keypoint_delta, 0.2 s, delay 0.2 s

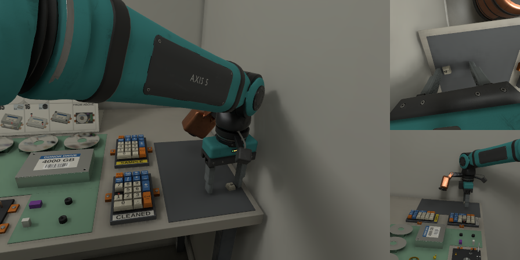R 93 363 454, 0 100 1, -94 0 -35, 65. Camera 379, 3 45 89, 100 -7 0

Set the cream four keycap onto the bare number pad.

R500503500499501500499501500
